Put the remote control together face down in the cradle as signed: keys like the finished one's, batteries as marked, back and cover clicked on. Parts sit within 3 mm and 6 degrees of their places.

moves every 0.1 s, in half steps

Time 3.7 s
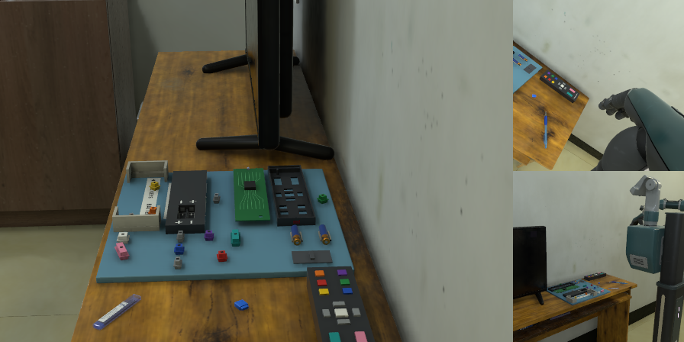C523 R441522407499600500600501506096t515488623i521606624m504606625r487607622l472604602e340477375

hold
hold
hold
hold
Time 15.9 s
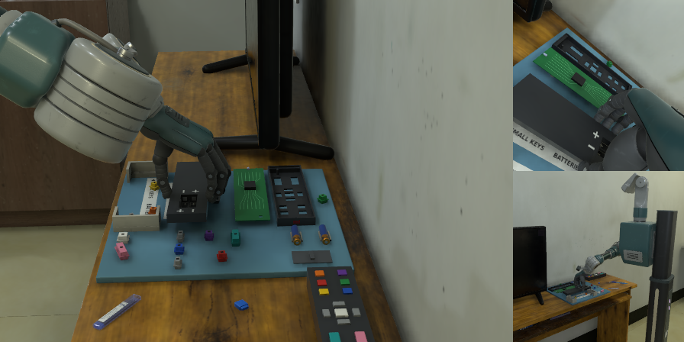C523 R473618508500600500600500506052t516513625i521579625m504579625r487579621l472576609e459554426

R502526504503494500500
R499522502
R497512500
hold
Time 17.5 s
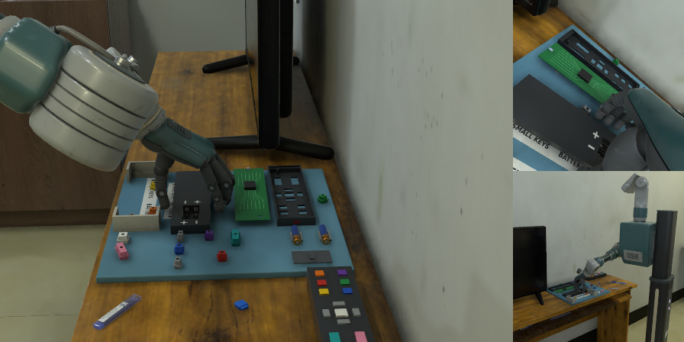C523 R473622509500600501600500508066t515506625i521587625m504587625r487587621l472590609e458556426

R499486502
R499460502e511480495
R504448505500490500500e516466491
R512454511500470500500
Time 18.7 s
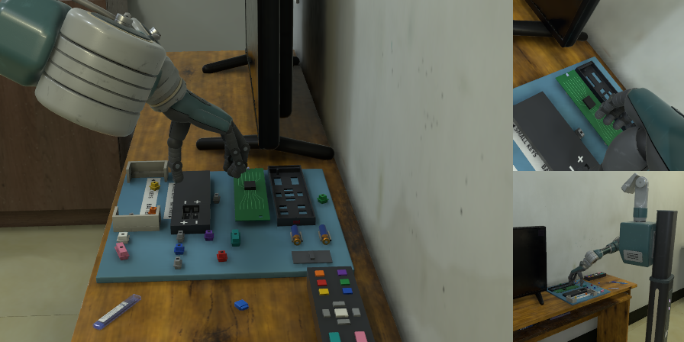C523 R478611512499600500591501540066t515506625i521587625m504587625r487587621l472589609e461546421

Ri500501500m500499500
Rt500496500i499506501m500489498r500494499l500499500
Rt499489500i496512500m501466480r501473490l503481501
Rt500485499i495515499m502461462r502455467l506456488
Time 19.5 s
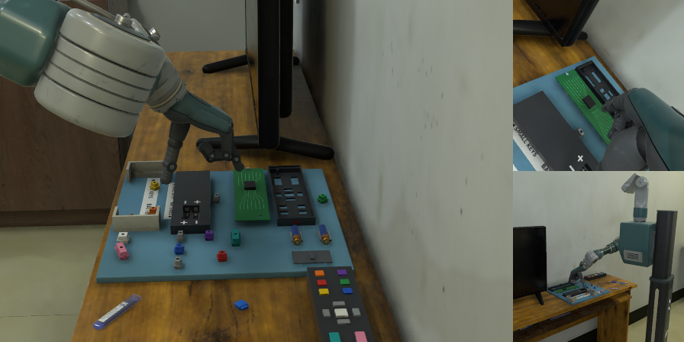C523 R478611512499600500592501540071t515488623i515604624m506543578r490540571l479538562e461546420

Rm500500496r500500495l501501496
R499498502500498500500t500507502i500498501r500501496
R505498506500486500500t500512501i500492501l500500499
R514500512500472500500t500515500i500488501
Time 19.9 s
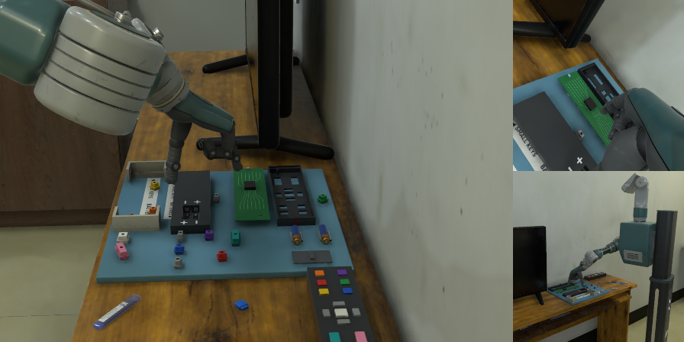C523 R479611513499600500589501546058t515497625i515598626m506543575r490540567l479539560e461545420

R519500515498462499500t500512496i500487496r500500499e507474493
R517498517498458499500t500510491i500489491e509470497
R519498518500458500500t501512484i501488484e510470500
R519500518500458500500i501489486
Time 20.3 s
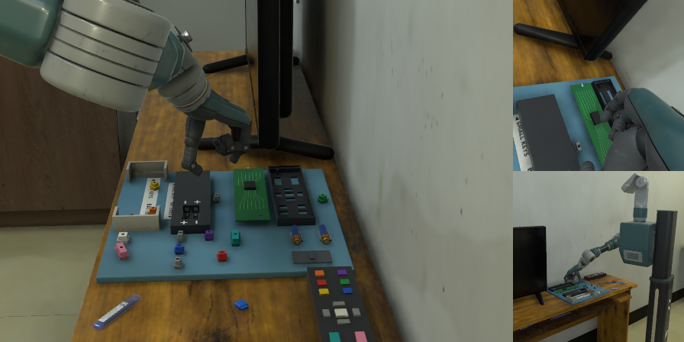C523 R483611516499600499571502570033t516513612i516580613m506543575r490540566l479539560e463540420

R519498515501458498500t500511491i501490492
R517498517500456497500t499507497i500496500m500500499r500500499l500500499
R517500517498456499500t499499499i500498499r499500500l500501500
R519500518500458500500t500501499i500498499r500500501
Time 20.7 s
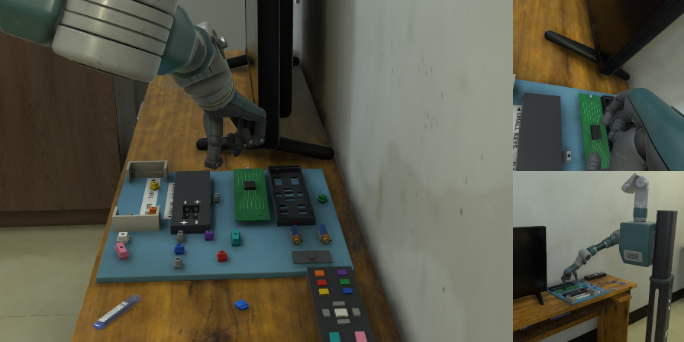C523 R488611520499600498546502589024t516519607i516573608m506543574r490540566l479539559e466534422

R519500518500458500500t501506498i502490496m500500499r500500499l500500499
R519500515501458498500t502517495i503482493m500500497r500500497l500500497
R517500517500458497500t501501500i500501500m500500501r501500500l500499500
R519504515500458497500i499508503r500500501
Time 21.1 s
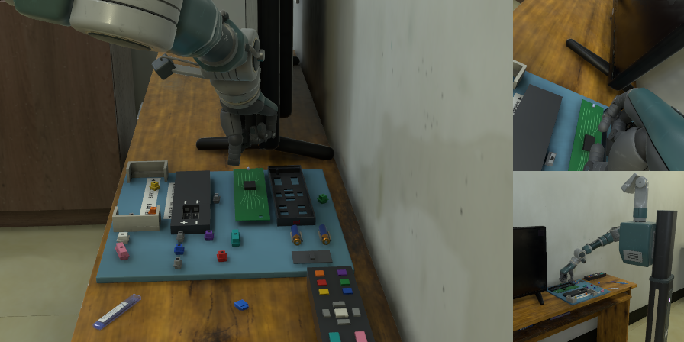C523 R492612523501600498518502598011t517528605i518565605m506543573r490540565l478539558e468529428

R517510517500460500500m500500502l501500502
R512518514500464500500
R506526509501474498500
R501530506
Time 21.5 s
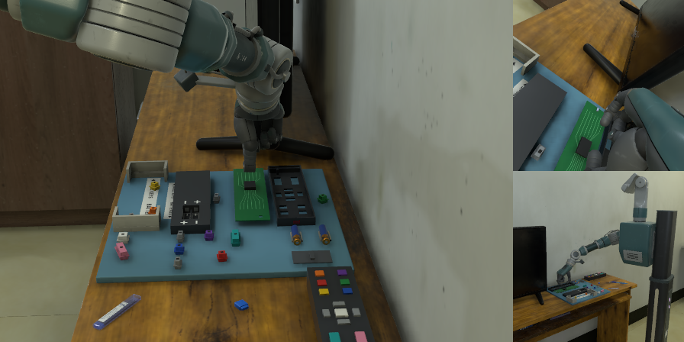C523 R495616525501600499496501600020t517522606i517571608m506543574r490540566l479539560e468535433

R499522502
R497506500500500500500
hold
hold
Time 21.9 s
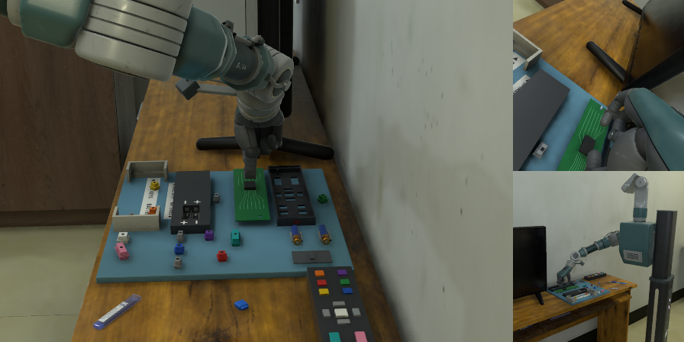C523 R495618525501600499496501600020t517522606i517571608m506543574r490540566l479539560e468537433

R502518501497502498500e500502510
R503534502495502497500e501510520
R500538503e497516518
R499530502
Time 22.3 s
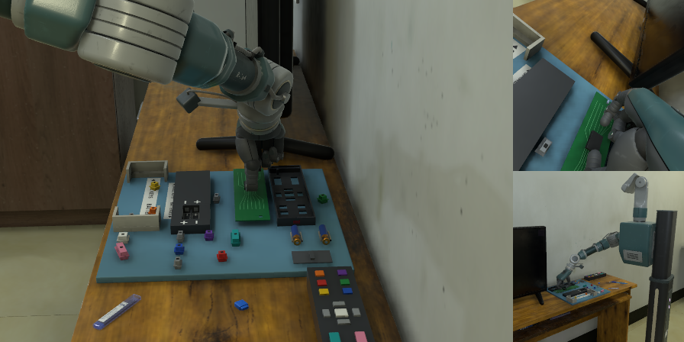C523 R496624525502600497497503600020t517522606i517571608m506543574r490540566l479539560e468539436

R498516499
R497506500
hold
Ri499501501
Rt500502500i500498501
Rt500505500i500496501
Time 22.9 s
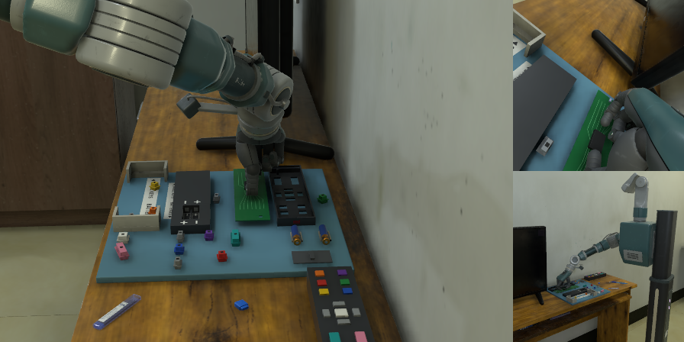C523 R496625526502600497497503600019t517523606i517571607m506543574r490540566l479539560e467540437

R497506498
Rt500499500i500496501
Ri501496501
hold
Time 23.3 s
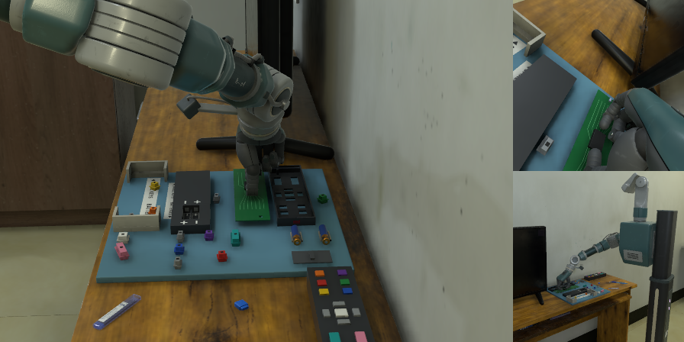C523 R496625526502600498497503600016t517524606i518565607m506543574r490540566l479539560e467540437

Ri500496501
Ri500496501
hold
R497502498i500496501
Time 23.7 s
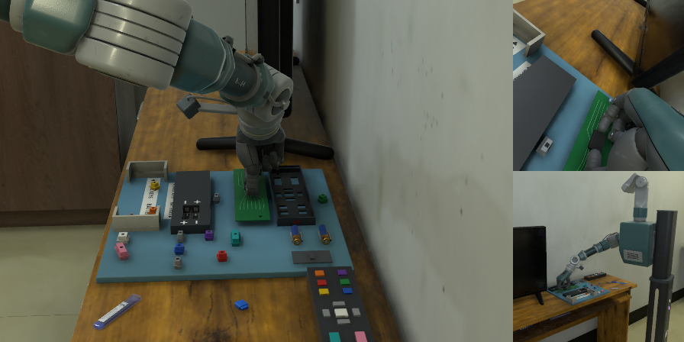C523 R496625526502600498497502600014t517523606i518561607m506543574r490540566l479539560e467540437

R497480498i500496501
R492458497i500499501
R475446497t500503500i500499499m500500499l500500499
R452452491t500506499i500497498m500500497r500500497l500500497
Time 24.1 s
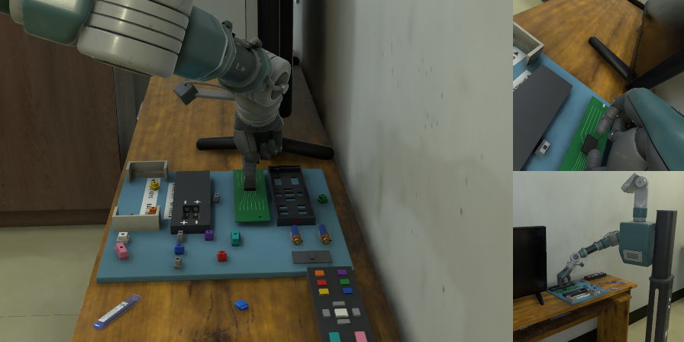C523 R495620525502600497497503600013t517523606i518559608m506543574r490540566l479539560e468536434

R430470488500498503500t500502500i500498500m500500501r500500501l500500501e502466470
R421488484t500505500i500496501m500500501r500500501l500500501
R422500487500498503500t500504501
R430506488500498503500t501505500i501495500
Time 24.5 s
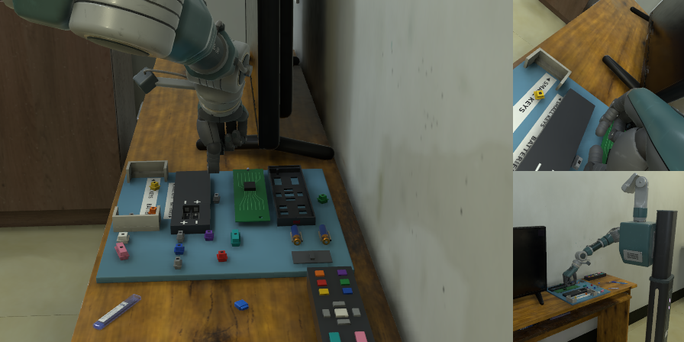C523 R480615522501600498496502600004t517529606i519555608m506543574r490540566l479539560e468530427

R452516491t501505500
R475522497t500505500
R490516500t500505500
Rt500504500
